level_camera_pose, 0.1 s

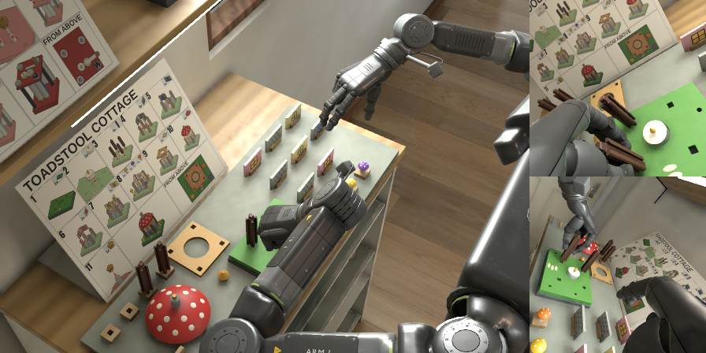R 172 978 999, -26 95 -17, -80 -31 -51, 96, tips 15 -12 123, 24 105 124, 6 106 125, -10 40 66, -21 39 60. L 31 1060 742, 0 100 3, 93 1 -37, 12, tips 15 -31 125, 25 -57 126, 7 -59 126, -10 -43 56, -22 -42 51. Base. Camera 2014, 0 76 65, 100 0 0
R543744500474595483420469449096t500500500i500500500m500500500r500500500l500500500 L508765435500600503593501463012t500500500i500500500m500500500r500500500l500500500 B500500500

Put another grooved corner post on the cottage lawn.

Rm499500500 L508765435500600503593501463000t503489497i498509497m500502499r500501500l501500500
